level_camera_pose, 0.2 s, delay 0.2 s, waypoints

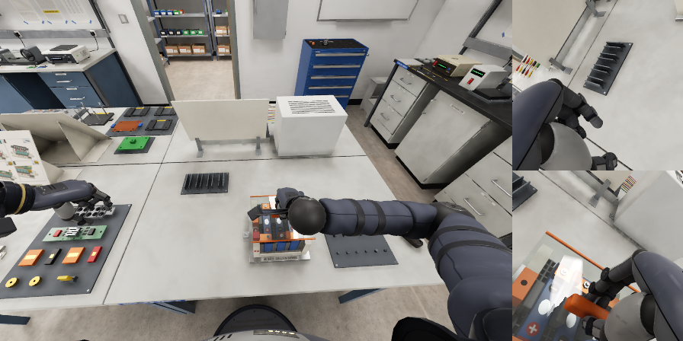R 79 513 290, -2 100 5, -2 -5 100, 10, tips 14 32 124, 24 57 126, 6 58 125, -10 43 56, -22 41 51. L -418 431 239, 0 100 0, -53 0 -85, 19, tips 15 -23 125, 16 -70 125, 6 -43 74, -10 -40 66, -21 -39 59. Base. Camera 675, 0 74 67, 100 0 0
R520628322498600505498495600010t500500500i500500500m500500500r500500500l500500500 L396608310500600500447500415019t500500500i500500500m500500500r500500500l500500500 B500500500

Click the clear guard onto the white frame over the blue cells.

R520632322498600504498496600000t503520493i498488496m500491496 Lm500499500 B500500499
